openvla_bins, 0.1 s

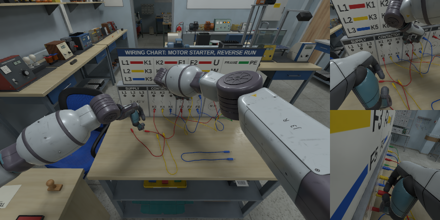R 124 -73 951, 9 53 84, 99 3 -12, 0, tips 24 43 133, 28 68 136, 9 56 79. L -109 68 717, 42 69 59, 8 62 -78, 13, tips 24 -35 133, 26 -82 136, 9 -55 93. Base. Head 0 38. Camera 1521, 0 -79 -62

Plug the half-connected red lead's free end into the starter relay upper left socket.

128 128 128 128 128 128 0 128 130 127 128 127 127 128 128 128 128 128 128 128 128 128 28 128 128 128 128 128 128 128 128 128 128 128 128 128 128
